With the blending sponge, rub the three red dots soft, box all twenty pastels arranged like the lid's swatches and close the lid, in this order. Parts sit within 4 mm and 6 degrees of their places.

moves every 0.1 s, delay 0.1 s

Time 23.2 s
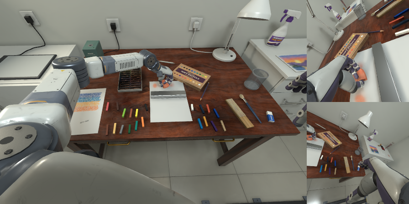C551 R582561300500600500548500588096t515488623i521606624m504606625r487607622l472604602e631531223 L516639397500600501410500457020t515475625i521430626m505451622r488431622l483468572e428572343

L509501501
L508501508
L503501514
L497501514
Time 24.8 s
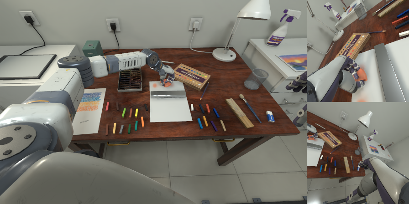C551 R582560300500600500548500588096t515488623i521606624m504606625r487607622l472604602e631531223 L517639401500600500410500457019t515475625i521431626m505452622r488431622l483468572e432573344

L492501490
L497502485
L504502486
L508502491
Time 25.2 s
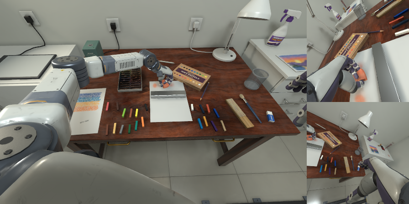C551 R582560300500600500548500588096t515488623i521606624m504606625r487607622l472604602e631531223 L515638398500600501410500457020t515475625i521430626m505451622r488431622l483468572e428572343

L510502500
L508501509e512499503
L503501514e511498503
L497501514
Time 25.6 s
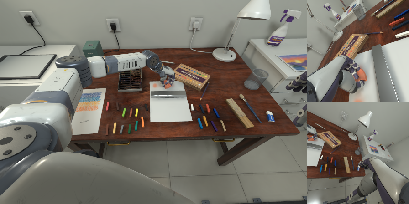C551 R582560300500600500548500588096t515488623i521606624m504606625r487607622l472604602e631531223 L518639400500600500410500457019t515475625i521431626m505452621r488431622l483468572e432572344

L492502506
L490501498
L492501490
L497502486
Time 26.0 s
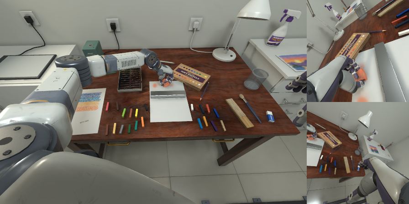C551 R582561300500600500548500588096t515488623i521606624m504606625r487607622l472604602e631531223 L516638400500600500410500457020t515475625i521430626m505451622r488431622l483468572e430572344

L503502486
L508502490
L509502500
L508502509
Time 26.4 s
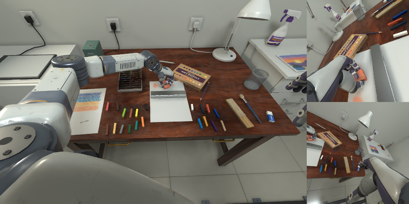C551 R582560300500600500548500588096t515488623i521606624m504606625r487607622l472604602e631531223 L517639397500600501410500457019t515475625i521431626m505452622r488431622l483468572e429572343

L502501514
L496501514
L492501507
L491501498
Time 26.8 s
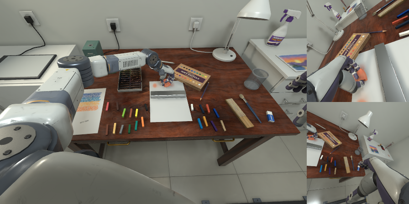C551 R582561300500600500548500588096t515488623i521606624m504606625r487607622l472604602e631531223 L517639401500600500410500457019t515475625i521431626m505452622r488431622l483468572e432572344

L493501490
L497502485
L503502486
L508502491
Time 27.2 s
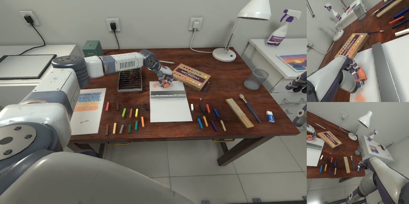C551 R582560300500600500548500588096t515488623i521606624m504606625r487607622l472604602e631531223 L516639397500600501410500457020t515475625i521430626m505451622r488431622l483468572e428572343

L509502501
L508501509
L503501513
L498501514
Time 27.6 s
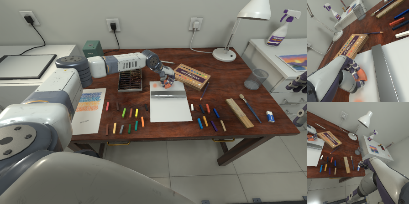C551 R582560300500600500548500588096t515488623i521606624m504606625r487607622l472604602e631531223 L518639399500600500410500457019t515475625i521431626m505452621r488431622l483468572e431573344

L496501510
hold
hold
hold
